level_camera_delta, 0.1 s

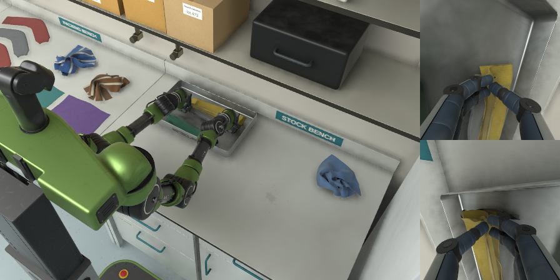R 96 1393 1240, 29 84 46, -48 55 -68, 0, tips 0 -10 146, 12 4 146, -12 4 147. L -117 1394 1368, 29 84 46, 40 -55 74, 0, tips 0 6 145, 12 -4 146, -12 -6 147. Base. Camera 1437, -1 77 64, 100 1 0

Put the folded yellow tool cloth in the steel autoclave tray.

R498504496500500500501t500523488i500485492m500481490 L497503496500499500500t500480489i500515492m500518491 B500500500
